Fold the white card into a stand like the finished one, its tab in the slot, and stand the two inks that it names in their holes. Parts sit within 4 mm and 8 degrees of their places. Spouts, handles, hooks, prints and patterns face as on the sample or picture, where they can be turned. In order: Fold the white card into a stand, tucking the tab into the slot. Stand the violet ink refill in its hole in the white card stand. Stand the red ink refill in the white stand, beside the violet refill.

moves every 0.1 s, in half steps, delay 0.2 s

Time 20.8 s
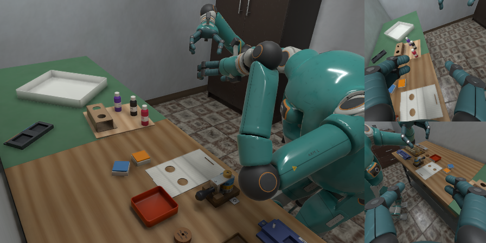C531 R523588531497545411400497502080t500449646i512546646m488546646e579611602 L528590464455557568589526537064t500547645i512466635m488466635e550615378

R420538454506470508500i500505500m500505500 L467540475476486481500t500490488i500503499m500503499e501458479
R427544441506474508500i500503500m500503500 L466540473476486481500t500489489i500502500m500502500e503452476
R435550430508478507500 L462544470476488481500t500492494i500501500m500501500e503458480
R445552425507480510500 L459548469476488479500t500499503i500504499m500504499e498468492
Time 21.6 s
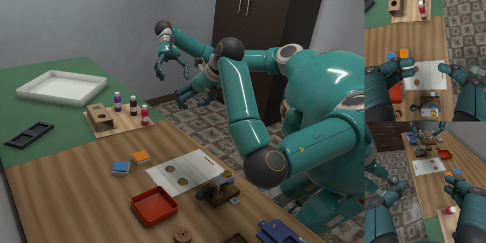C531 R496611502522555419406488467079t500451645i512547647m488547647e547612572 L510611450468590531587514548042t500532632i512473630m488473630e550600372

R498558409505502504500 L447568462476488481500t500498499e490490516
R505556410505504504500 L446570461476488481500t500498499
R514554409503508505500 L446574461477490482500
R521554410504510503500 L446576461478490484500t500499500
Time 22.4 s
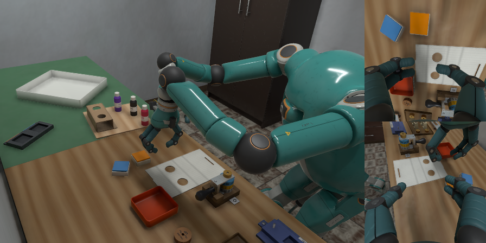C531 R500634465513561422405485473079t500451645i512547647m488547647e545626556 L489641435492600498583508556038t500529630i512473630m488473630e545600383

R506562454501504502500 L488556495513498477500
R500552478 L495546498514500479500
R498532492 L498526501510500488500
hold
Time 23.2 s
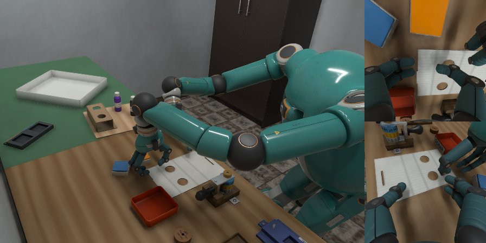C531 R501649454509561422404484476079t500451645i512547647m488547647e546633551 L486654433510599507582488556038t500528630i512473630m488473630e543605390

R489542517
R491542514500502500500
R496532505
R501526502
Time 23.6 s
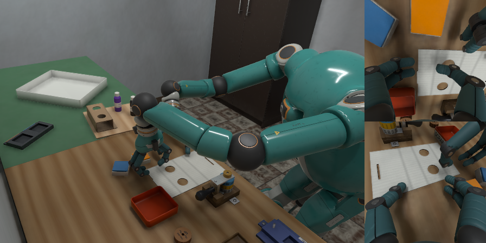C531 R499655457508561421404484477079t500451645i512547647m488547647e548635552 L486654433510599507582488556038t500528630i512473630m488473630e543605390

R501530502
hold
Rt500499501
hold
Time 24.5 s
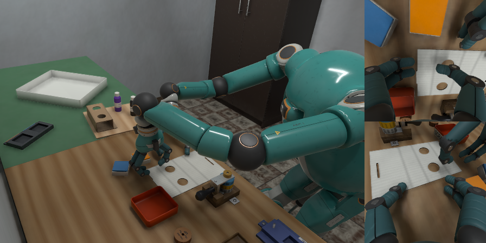C531 R500655457510560421403487478078t500452645i512547647m488547647e548635551 L486655433510599507582488556038t500528630i512473630m488473630e543605390

Rt500497502 L502518499
L504510503
L505504506
Rt500497501 L507502505
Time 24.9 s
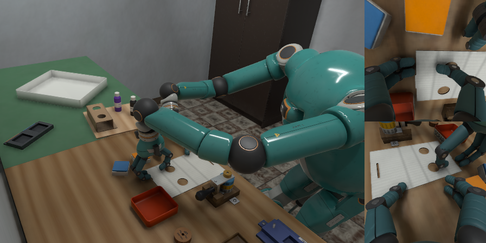C531 R499655457510560421403487478078t500452646i512547647m488547647e548635551 L487659433510599506582488556038t500528630i512473630m488473630e544607389

L506502503
Rt500496500
L502504504
hold
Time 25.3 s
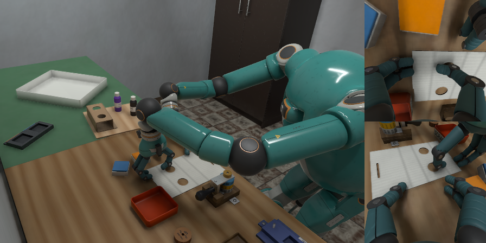C531 R499655457510560421403487478079t500452646i512547647m488547647e548635551 L489659434510599506582488556040t500528630i512471631m488471631e544608389

Li500503500m500502500
Lm500503500
L505502504
L505500506i500504499
L505496506i500505499m500504499
Rt500497500 L505488506
L504478507i500506498m500506498
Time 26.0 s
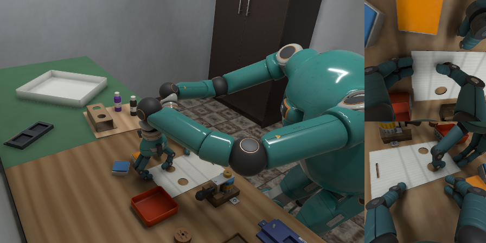C531 R499655457511560421403488478080t500451646i512547647m488547647e548635551 L489658434510599506582488556041t500529630i512470631m488470632e544607388

L505472509i500507498
Rt500499501 L507468510
Rt500500501 L510464511i500507498m500507497
R500534500t500501501 L511464512502500499500i500507498
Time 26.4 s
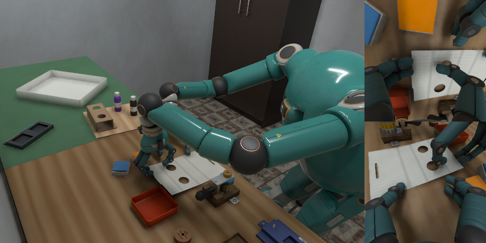C531 R499655457511560421403488478082t500449645i512547647m488547647e548635551 L490653435510599506582488556041t500529630i512471631m488471632e544605388

Rt500502501 L515466515i500508498m500507497e498474492
Rt500503501 L518468518e498474492
Rt500504501 L519470519i500508498e499474494
L520476521m500507498e502478495
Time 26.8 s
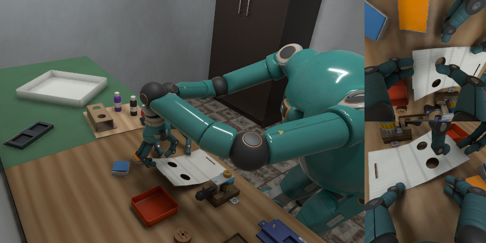C531 R500656457511560421403488477083t500448645i512547647m488547647e548635551 L493644436509599506582489557040t500529630i512471631m488472630e544600386

Rt500505501 L518484518e499482498
Rt500506501 L508498512i500510497m500499501e500492500
Rt500507501 L496514502m500496502
L487528496m500495502
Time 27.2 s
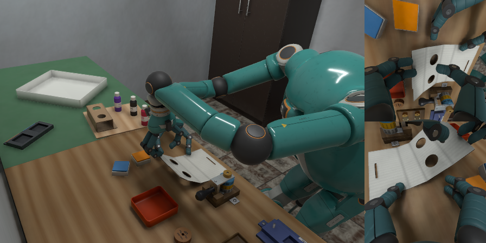C531 R500656457511560421403488477083t500448645i512547647m488547647e548635551 L495640438509599506582489557037t500528630i512470631m488478629e544596385

Rt500508502 L481540490i500510498
L480544488i500504499
Rt500508501 L479540486i500496502
Rt500508501 L477528485503500494500i500494502
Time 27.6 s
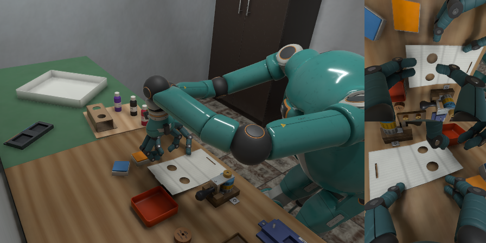C531 R500655457511560421403488477081t500449646i512547647m488547647e548635551 L492647437510599506582488556035t500528630i512480628m488473631e544599386

Rt500509501 L477518485509500486500i500495502
L477522485514500479500
L481532485516500478500
Rt500509501 L486526491511500486500i500499500
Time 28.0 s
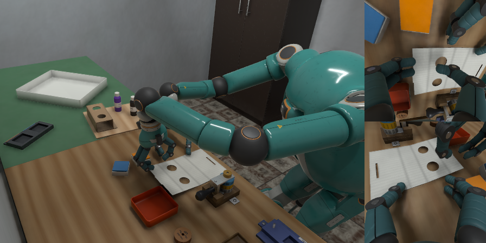C531 R500655457511560421403488477080t500450646i512547647m488547647e548635551 L488652434520597513580477555038t500528630i512474631m488473631e542600391

hold
L496502497
Rt500509500
L497506499498500501500t500495500i500504500m500504500
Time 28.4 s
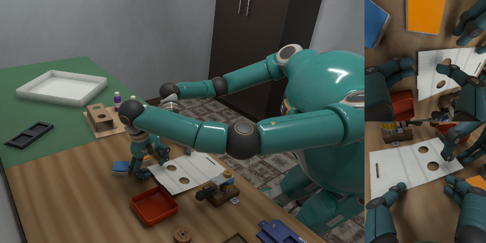C531 R500655457511560421403488477080t500451646i512547647m488547647e548635551 L487655433526595517579469553038t500529630i512473631m488473631e541601396

L501514502495500507500t500487500i500512500m500512500
L505520502489500514500t500496500i500503500m500503500
R496532500 L508518503491498514500t500498498i500502498m500502498
Rt500506501 L510514506496500509500t500502498i500500498m500500498
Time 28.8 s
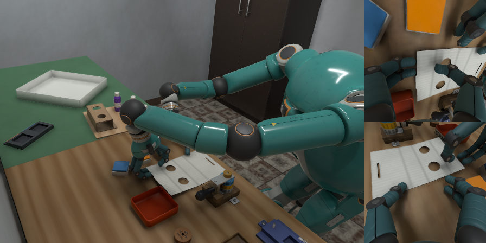C531 R500656457511560421403488477077t500453645i512547647m488547647e548636551 L487656433522597514580474554025t500521630i512479631m488478631e542603392

R496534500 L505506506
Rt500505501 L505502504500500500500
L503494505
L504486503
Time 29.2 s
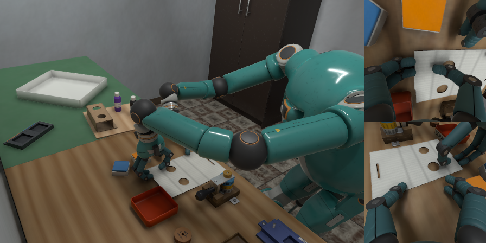C531 R500656457511560421403488477078t500452645i512547647m488547647e548635551 L489658433515598511581481556030t500522628i512475630m488475630e543603388

L506478503504500498500
L511474503505500497500
Rt500505501 L515472503508500498500
L518472504511498499500
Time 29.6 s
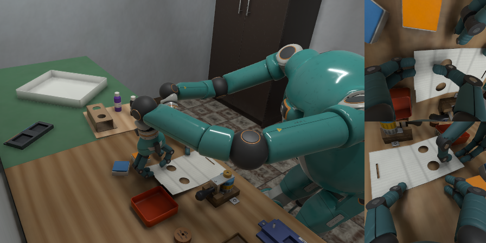C531 R500656457511560421403488477078t500452646i512547647m488547647e548635551 L490653433515598512581480556030t500522628i512475630m488475630e544601386

L522474507510498502500
L528474510508500503500
L531476511509500504500
L529478512507498505500t500499500i500505499m500504500
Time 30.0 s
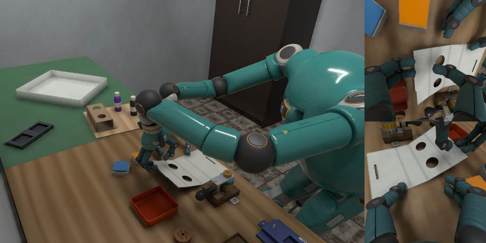C531 R500656457511560421403488477079t500451646i512547647m488547647e548635551 L494646433513598518580479556030t500522628i512474631m488475630e546600380

Rt500504500 L527476513505498509500i500506499
L527476513504500512500t500498500m500503500
L525480514502500512500i500506498m500503500
Rt500499501 L524482517499500512500i500506498
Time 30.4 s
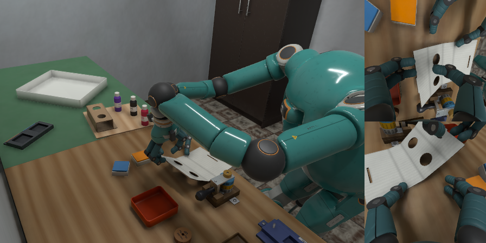C531 R500656457511560421403488477075t500455645i512547647m488547647e548635551 L499641435506598521581483556028t500521628i512475631m488478629e550599373

Rt500498501 L524484519497500513500t500497499i500507497m500504499
Rt500497501 L524486519497500513500t500497499i500508498
Rt500496501 L524488521496502513500t500496499i500508498m500504499
Rt500495501 L524492519496502513500t500496499i500507498m500504499
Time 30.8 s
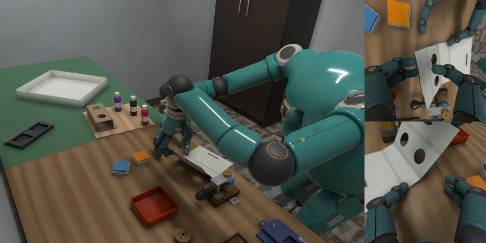C531 R500656457510560421403487478075t500456645i512547647m488547647e548636551 L504637438496598519582492557023t500519627i512477630m488481629e552597369

L515498512497500508500t500496499i500507498m500504499
Rt500494501 L505502504499500503500t500496499i500507498m500504499
Lt500497499i500507499m500503500
Rt500493501 Lt500497499i500507499m500504500
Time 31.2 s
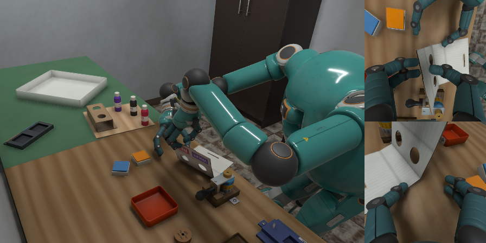C531 R499656457510560421403487478075t500455645i512547647m488547647e548636551 L508635441488598517582500557014t500514626i512482629m488485628e552597368

Rt500493501 Lt500496499i500507499m500504500
Rt500492501 Lt500495499i500507498m500504499
Rt500492501 Lt500505504i500499502m500496503
Rt500491501 Lm500495503
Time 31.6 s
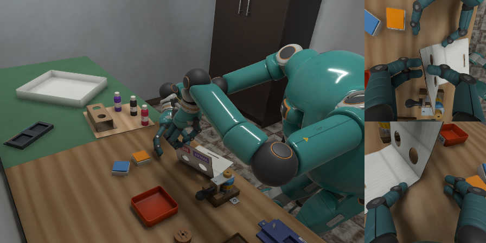C531 R499656457510560421403487478076t500454645i512547647m488547647e548635551 L508635441488598517582500557005t500510625i512487628m488490628e552597368

Lt500507504i500497503
Lt500503501
Rt500490500 Lt500501500i500500501
hold
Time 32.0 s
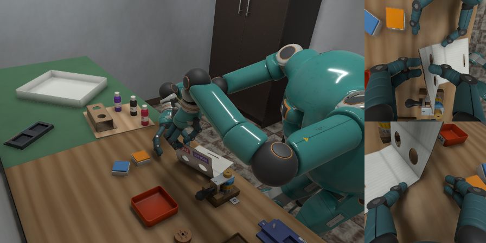C531 R499655457510560421403487478077t500453646i512547647m488547647e548635551 L508635440488598517582500557014t500516629i512484631m488486630e552597368

L496504500i500502500
R504534500504502507500t500489500 L491506496503500496500
R502534499504504507500 L481510490503500494500i500503500
R500534500504508507500 L475512486504500491500
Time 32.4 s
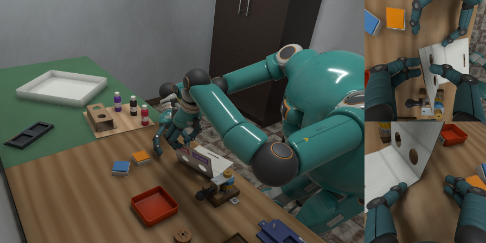C531 R499655457509560420403487479078t500453646i512547647m488547647e548635551 L507635440490598518582498557014t500516629i512484631m488485630e553597368

R497534499504510507500 L469514484506500490500
R497534499504512507500t500491499 L464516483508500489500i500502499
R496534497505514509500 L461520482510500488500
R496534497505516509500 L459524483509500486500
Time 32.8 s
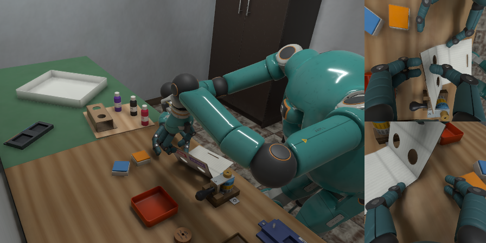C531 R497655457504560420402488485082t500448646i512547647m488547647e549636552 L502638437496597522582490557014t500516629i512485632m488485630e552598369

R495534498502516508500t500497500 L459526483507500487500
R495534498502514508500t500501501 L460526487507500487500i500500499
R494532497505514509500t500504502 L462528488510500488500i500499500
R495532496505514509500t500507502 L468530490510500488500
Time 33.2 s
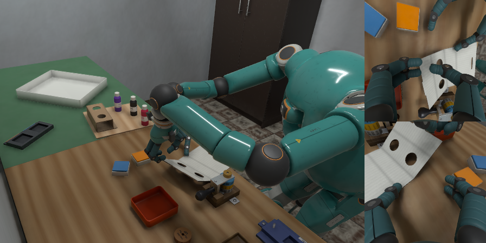C531 R496656458497560420401488495089t500441644i512547647m488547647e550637554 L494642434506596529580478555013t500516629i512487630m488485630e549601374

R496532493503512510500t500510502 L474530489507500487500
R496532493t500512502 L478528491506500490500
R497532495504506512500t500513502 L482524491505500493500
Rt500513502 L484518490
